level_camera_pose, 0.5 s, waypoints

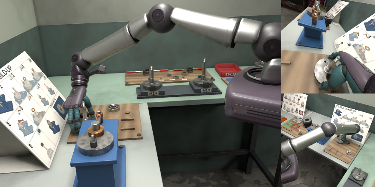R -218 469 832, 23 97 -9, -37 0 -93, 85, tips 15 -3 124, 24 98 125, 6 98 125, -10 42 56, -22 41 51. Base. Camera 491, -1 40 92, 100 4 0
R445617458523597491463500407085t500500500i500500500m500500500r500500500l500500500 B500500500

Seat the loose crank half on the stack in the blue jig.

R447594453523597490460500408071t505547495i498476501m500477498r499500500
